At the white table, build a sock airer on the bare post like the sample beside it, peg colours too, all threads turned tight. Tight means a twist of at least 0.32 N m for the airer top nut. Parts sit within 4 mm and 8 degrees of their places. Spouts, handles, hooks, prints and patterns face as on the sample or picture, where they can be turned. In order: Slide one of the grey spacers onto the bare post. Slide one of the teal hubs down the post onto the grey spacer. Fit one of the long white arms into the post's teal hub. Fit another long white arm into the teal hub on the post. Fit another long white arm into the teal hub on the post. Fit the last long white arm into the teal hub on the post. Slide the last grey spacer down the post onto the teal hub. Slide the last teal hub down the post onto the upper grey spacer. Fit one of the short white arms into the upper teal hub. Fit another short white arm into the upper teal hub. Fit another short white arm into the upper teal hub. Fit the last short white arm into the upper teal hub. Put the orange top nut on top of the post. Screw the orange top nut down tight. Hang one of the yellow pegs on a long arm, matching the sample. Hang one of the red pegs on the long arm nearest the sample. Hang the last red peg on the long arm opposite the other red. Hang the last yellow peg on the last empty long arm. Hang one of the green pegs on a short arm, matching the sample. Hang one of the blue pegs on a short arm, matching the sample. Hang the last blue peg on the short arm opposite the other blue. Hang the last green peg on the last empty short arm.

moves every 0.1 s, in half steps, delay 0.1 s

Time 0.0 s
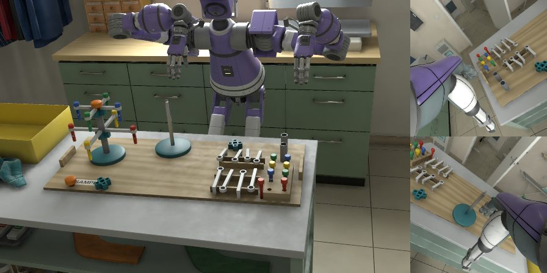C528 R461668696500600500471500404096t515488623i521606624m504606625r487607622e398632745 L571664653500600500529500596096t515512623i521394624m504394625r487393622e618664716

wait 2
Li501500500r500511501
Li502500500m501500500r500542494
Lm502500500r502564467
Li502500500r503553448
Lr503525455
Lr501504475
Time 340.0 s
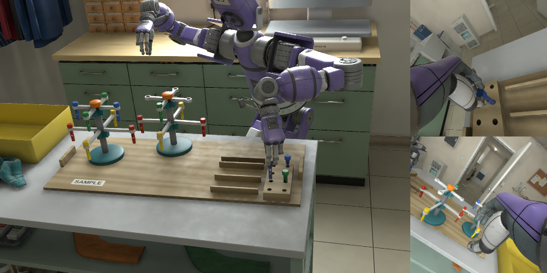C528 R425656729494593463485462409046t515516624i524577625m506577625r490540566e454667821 L534701574500600500488500599015t515468624i523438625m506439625r490460559e604653620

L446436559501504498500e461460486
L439434569500504500500i499505498m500505498r500499499
L437434571500504500500t501489497m500506498
L437434571501504498500r500499499
L436434572501504498500r500499499e433446493
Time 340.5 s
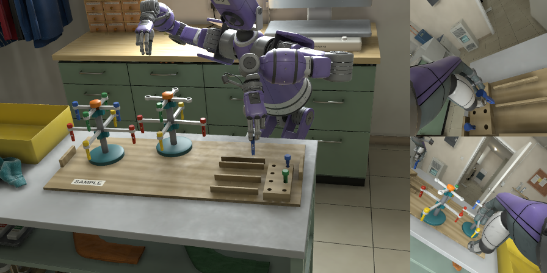C528 R425656729494593463485462409046t515516624i524577625m506577625r490540566e455667821 L520684589500600500490500600014t515468624i524438625m506439625r490458557e593644616

L437434571500504500500e433442500
L438432573500504500500
L439436572501504498500
L436438572503504500500
L434442573502504501500e422446522
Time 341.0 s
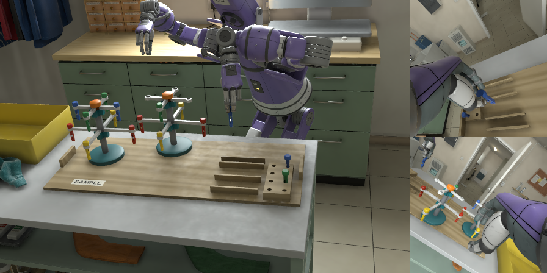C528 R425656729494593463485462409046t515516624i524577625m506577625r490540566e454667821 L504667608501600499494501600014t515468624i524438625m506439626r490457556e575630616

L430446577500504500500e417446528
L430454577500506500500e418452534
L426460582e414458538
L426470580500504500500e415466541
L430482575500504500500e419474542
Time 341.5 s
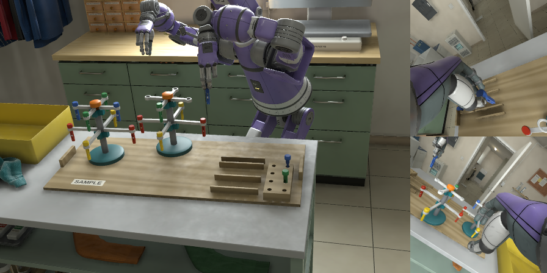C528 R425657729494593463485462409046t515516624i524577625m506577625r490540566e454667821 L486654628501600500498500600014t515468624i524438625m506439626r490457556e553617624

L439496565500504500500e433484537
L458510546
L475518527502502501500
L489516512
hold
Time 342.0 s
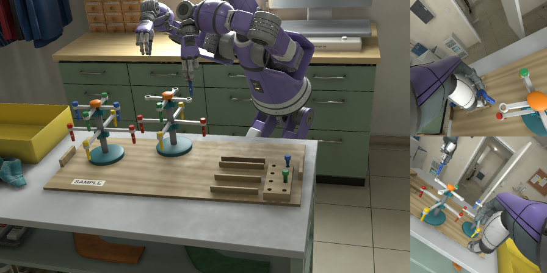C528 R425656729494593463485462409046t515516624i524577625m506577625r490540566e454667821 L472653642501600500500500600014t515468624i524438625m506439626r490457556e537614631

hold
hold
L495502506
L489504514499500502500
L486504519
L486506519
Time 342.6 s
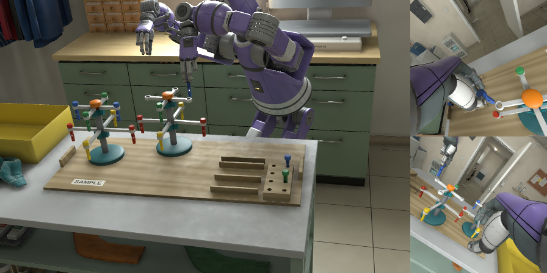C528 R425656729494593463485462409046t515516624i524577625m506577625r490540566e454667821 L471655644501600500501500600014t515468624i524438625m506439626r490457556e536614632

L492508511
L500510500
L504512495
L504512495
L501512496
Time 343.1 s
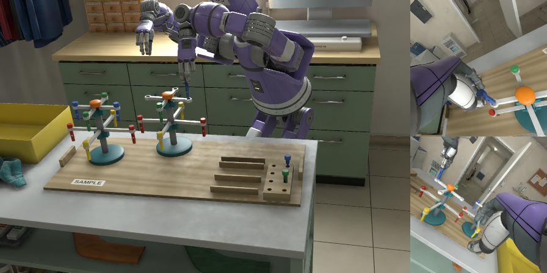C528 R425656729494593463485462409046t515516624i524577625m506577625r490540566e454667821 L469657646500600500501500600014t515468624i524438625m506439626r490457556e533615633

L500510500
L500508500
hold
L500500500
hold
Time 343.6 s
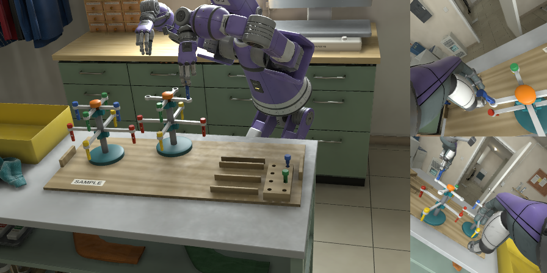C528 R425656729494593463485462409046t515516624i524577625m506577625r490540566e454667821 L469659645500600500501500600014t515468624i524438625m506439626r490457556e533616632

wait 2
L500520500500502500500
L500540500500506500500
L500552500500508500500e500518487
L500550500500506500500e500514490
L500540503500504500500
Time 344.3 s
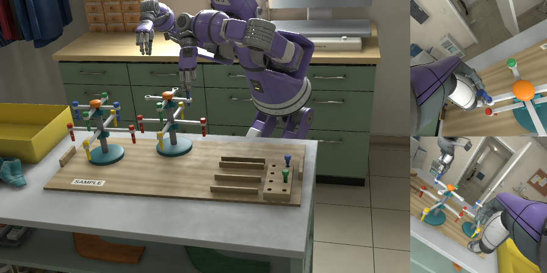C528 R425656729494593463485462409046t515516624i524577625m506577625r490540566e454667821 L469666645500600500504500600014t515468624i524438625m506439626r490457556e533618630

L501528506500504500500
L500514503
hold
L500500500
hold
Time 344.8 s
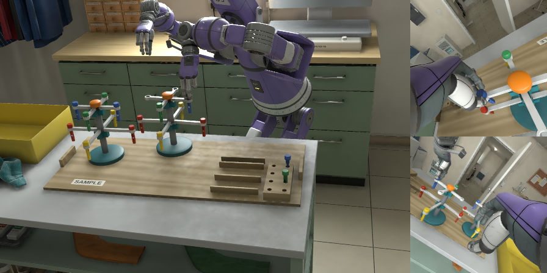C528 R425656729494593463485462409046t515516624i524577625m506577625r490540566e454667821 L469672646500600500507500600014t515468624i524438625m506439626r490457556e533621629

Lt500492498i499504499m500504498
L500498500t500497499i500501499m500501499
Lt500501500i500499500m500499500
L500498500t500501500i500499500m500499500
L500498500t500502500i500498500m500498500
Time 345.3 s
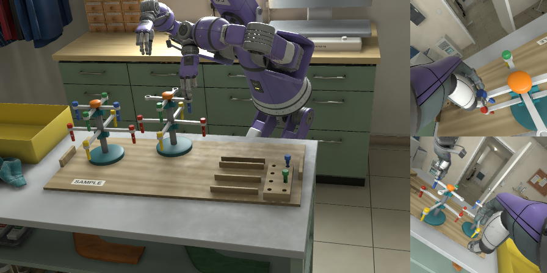C528 R425656729494593463485462409046t515516624i524577625m506577625r490540566e454667821 L469672646500600500507500600016t515469625i524437625m506438625r490457556e533620629

L500496500t500502500i500497500m500498500
L500490500t500505500i500495500m500494500r500501502
L501478498m500495500r500501505
L506468495500502500500i500498501r500503506
L523470482500504500500m500499500r500502506
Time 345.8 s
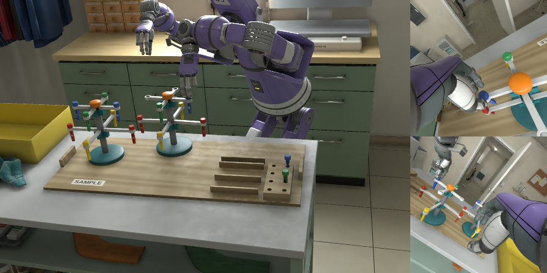C528 R425656729494593463485462409046t515516624i524577625m506577625r490540566e454667821 L469670646500600500507500600026t514473625i524432625m506433626r490458558e533620629

L543478465500508500500r500501505
L565492446500512500500r500500504
L580502432500514500500e609518454
L585514426500516500500
L588522421500516500500
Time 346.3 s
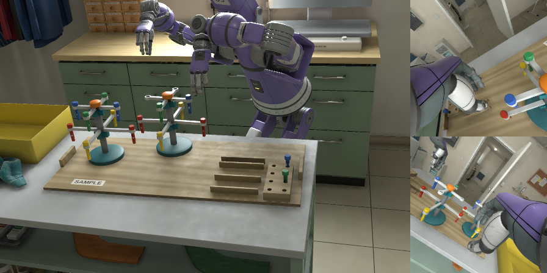C528 R425656729494593463485462409046t515516624i524577625m506577625r490540566e454667821 L482665636500600500515500599028t514475625i524432626m506432626r490460565e550621622

L584530420500516500500
L580534422500516500500e622558483
L582540424498516499500e624562495
L581544428500516500500e620568507
L583550432500516500500e618574518
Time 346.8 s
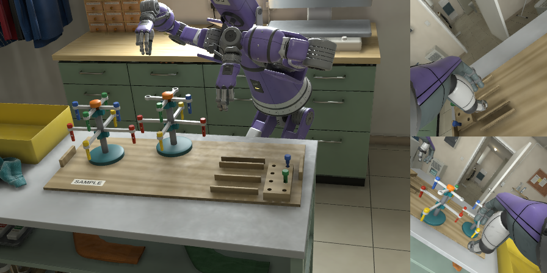C528 R425656729494593463485462409046t515516624i524577625m506577625r490540566e455667821 L504673616500600500529500596028t514475625i524432626m506432626r490460566e583635616

L587556437500516500500
L589556447498516499500
L593558452500516500500
L593558459500514500500
L595560463500514500500
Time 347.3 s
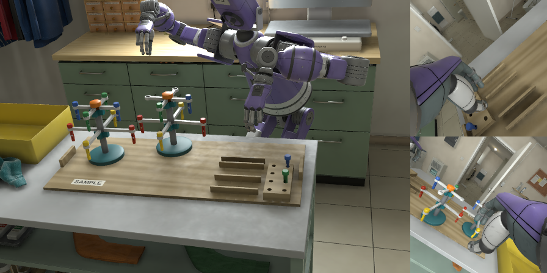C528 R425656729494593463485462409046t515516624i524577625m506577625r490540566e455667821 L526687601500600500543500590028t514475625i524432626m506432626r490460566e612654625

L591562471498514499500e578558580
L585560473500512500500e561554575
L564554481500510500500e543538559
L541542488
L521526496
